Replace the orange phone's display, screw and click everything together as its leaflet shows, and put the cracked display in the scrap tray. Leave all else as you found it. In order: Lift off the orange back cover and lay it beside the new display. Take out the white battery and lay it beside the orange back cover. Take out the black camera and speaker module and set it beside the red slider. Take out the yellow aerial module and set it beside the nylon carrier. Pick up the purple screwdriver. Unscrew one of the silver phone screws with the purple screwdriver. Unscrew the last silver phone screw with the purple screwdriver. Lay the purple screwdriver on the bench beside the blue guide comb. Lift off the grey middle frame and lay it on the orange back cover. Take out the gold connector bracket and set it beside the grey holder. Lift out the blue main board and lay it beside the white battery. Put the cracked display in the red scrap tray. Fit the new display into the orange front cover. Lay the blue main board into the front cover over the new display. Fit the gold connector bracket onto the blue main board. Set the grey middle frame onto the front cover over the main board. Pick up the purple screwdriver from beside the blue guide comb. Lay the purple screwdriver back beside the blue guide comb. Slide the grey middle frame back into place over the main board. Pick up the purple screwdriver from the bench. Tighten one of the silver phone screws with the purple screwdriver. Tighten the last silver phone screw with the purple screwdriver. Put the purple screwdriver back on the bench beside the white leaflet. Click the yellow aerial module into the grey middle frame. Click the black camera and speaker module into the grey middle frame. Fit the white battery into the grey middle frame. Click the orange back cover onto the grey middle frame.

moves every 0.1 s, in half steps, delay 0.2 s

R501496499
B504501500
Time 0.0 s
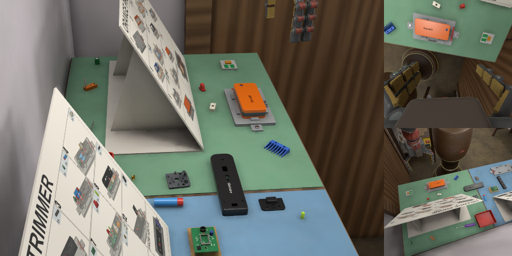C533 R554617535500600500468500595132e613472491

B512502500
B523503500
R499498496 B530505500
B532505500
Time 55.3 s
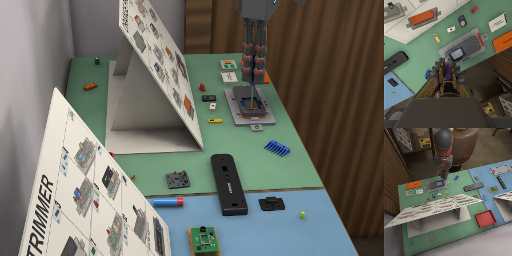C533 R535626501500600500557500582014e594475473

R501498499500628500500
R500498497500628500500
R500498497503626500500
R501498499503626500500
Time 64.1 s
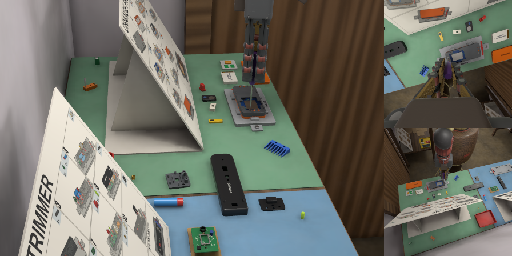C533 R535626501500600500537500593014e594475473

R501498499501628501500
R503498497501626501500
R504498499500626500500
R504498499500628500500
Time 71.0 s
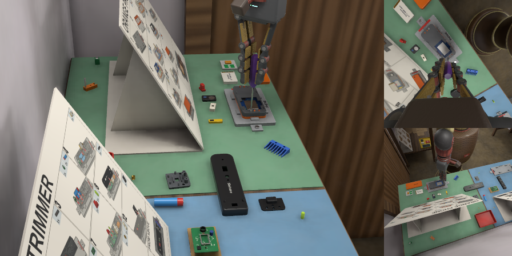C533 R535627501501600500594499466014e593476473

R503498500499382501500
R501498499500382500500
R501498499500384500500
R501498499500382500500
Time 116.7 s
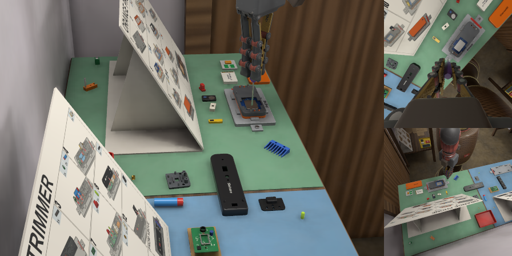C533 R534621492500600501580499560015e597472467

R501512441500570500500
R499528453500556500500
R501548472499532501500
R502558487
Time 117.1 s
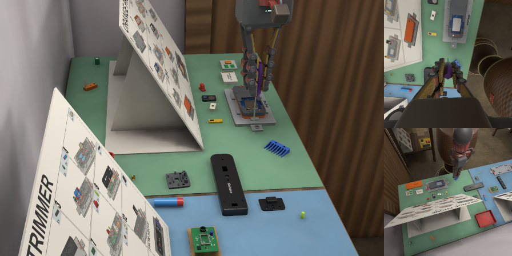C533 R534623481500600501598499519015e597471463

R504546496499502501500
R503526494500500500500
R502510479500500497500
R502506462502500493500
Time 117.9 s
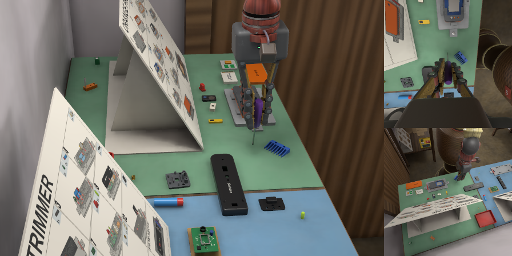C533 R533635469506600501599494509015e586479459

R506536469500500492500
R508536473499500493500
R507536479499500493500
R506536483500500494500
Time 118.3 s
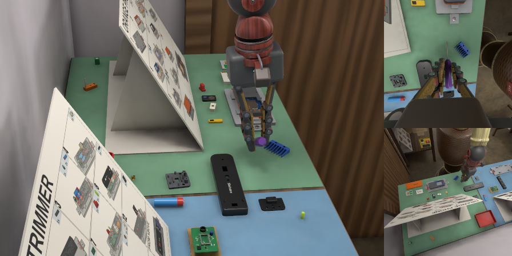C533 R534642463512599502599488510015e580483456

R507528487499500496500
R510520490499500499516
R509510495
hold
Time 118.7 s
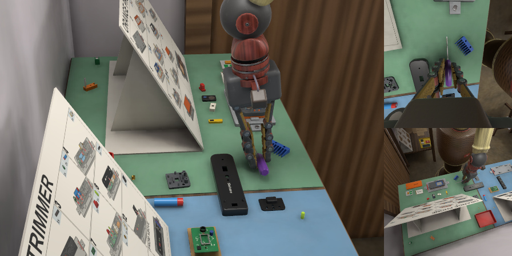C533 R535649460516599502598484510015e574489454

R506504497
hold
hold
hold
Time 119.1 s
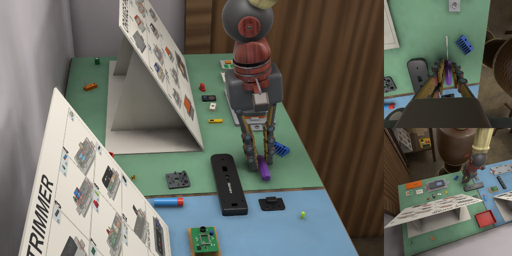C533 R535650460516599502598484510022e574489454

hold
hold
hold
R500468500
R500442503500496500512
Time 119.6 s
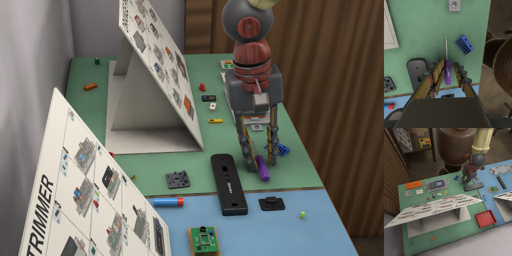C533 R535650460516599502598484510030e574489454

R500432520500480503500
R506446541499458501500
R503466564499436501500
R503486578499420501500
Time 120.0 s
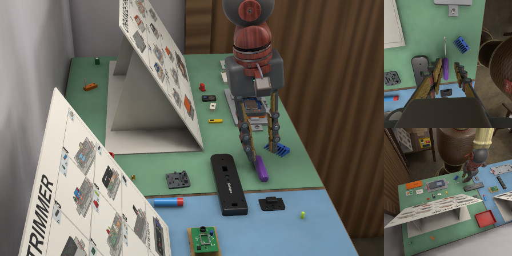C533 R535641462515599503597485519031e581482455

R504498585499414501500
R503498586500412503500
R504496585500412503500
R506496584499412501500
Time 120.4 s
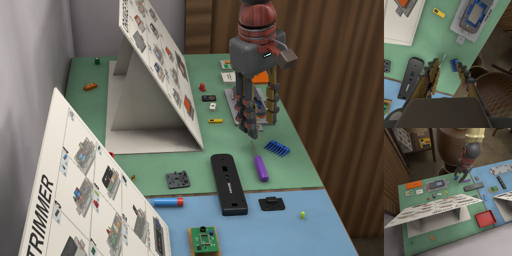C533 R536638476511599507578487561043e583481460

R506498584499412501500
R503500581499416501500
R503514567499430501500
R503526547500450500500
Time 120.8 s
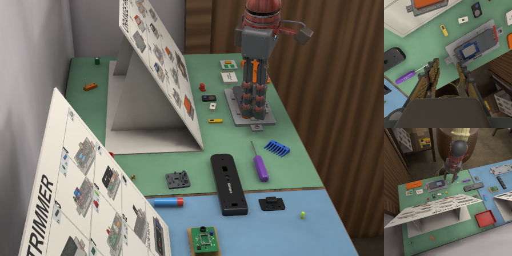C533 R536638495503599510520490597043e586480471

R502522526501472501500
R500504508501490501500
hold
hold
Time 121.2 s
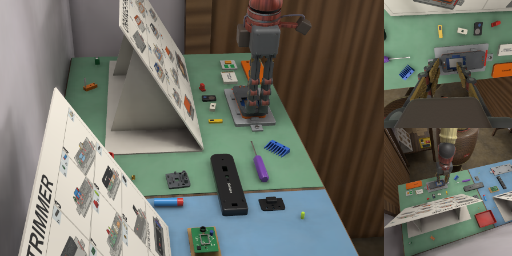C533 R536642504499600510490490599043e584482476

hold
R501508499
R503518500
R503518503
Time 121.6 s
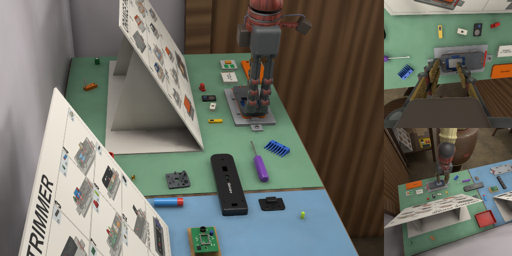C533 R537642504499600510490490599043e585482476

R500510508
R500502517
R501498524
R500498523
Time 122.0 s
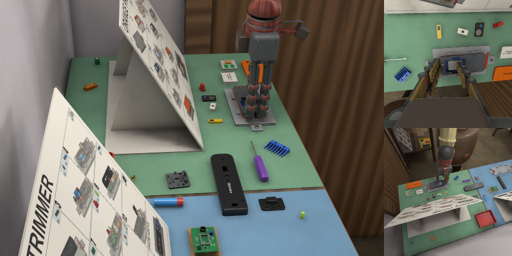C533 R536646505499600510490490599043e582485477

R500498520
R500500520500500500500
R500502517497502500500
R500502517497502500507
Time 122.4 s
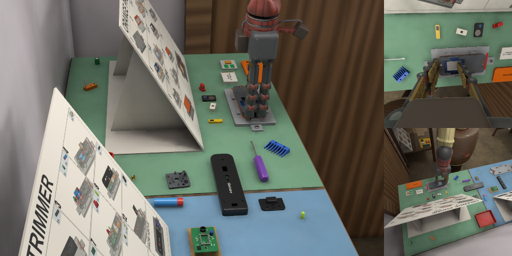C533 R536646506499600508489492599046e582485479

R500504517496502499500
R501506516493502498500
R501506516492502500500
hold
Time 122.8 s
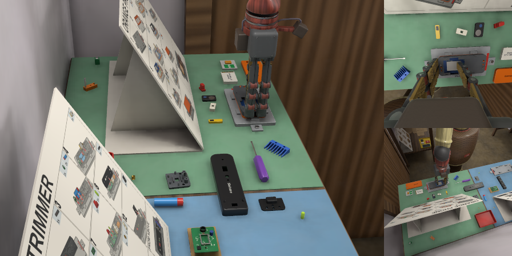C533 R536646506500600504490496599048e582486481

R501506516496502499500
hold
hold
hold
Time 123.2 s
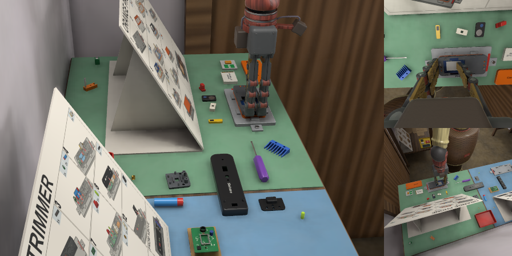C533 R536646506500600499489501599048e582486483

hold
R501502510
R503498506
R503496497
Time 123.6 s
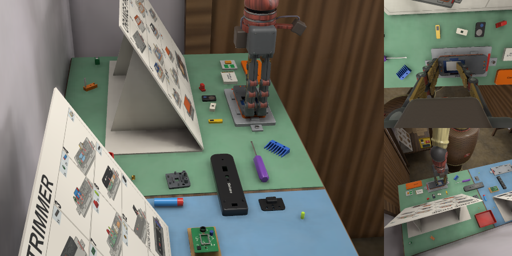C533 R536646506500600499489501599048e582486483

R503492489
R504480487
R503468492500496500518
R501462501500478500500
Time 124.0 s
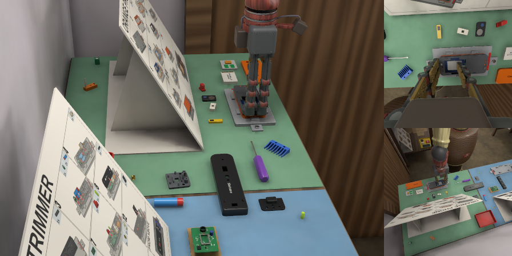C533 R537644505500600500490500600044e583484481

R501468510500456500500
R501482516500438500500
R500494517500428500500
R500500514500422500500
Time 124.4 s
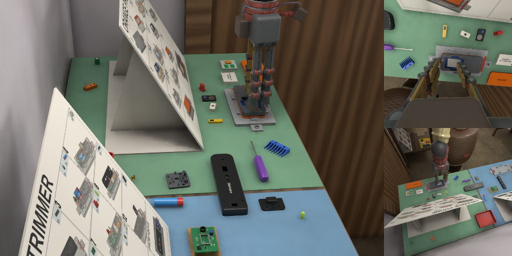C533 R536639507500600500464500593047e586481480

R500500514500422500500
R500500517499422501500
R501502518499422501500
R501502518500422500500
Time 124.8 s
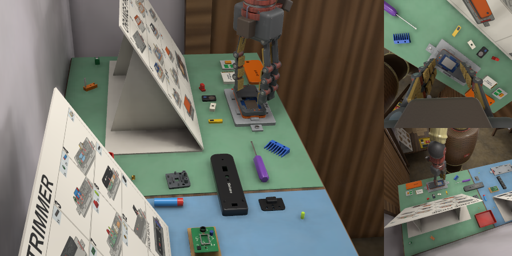C533 R536639510500600500421500561062e585482482

R501502518501422501500
R498500518501422501500
R500500517500426500500
R501498510500452500500
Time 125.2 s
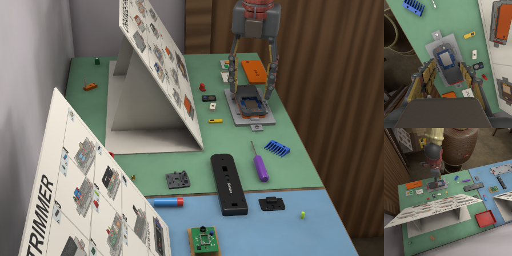C533 R535640513500600500401500517062e585483484

hold
hold
hold
R504508499
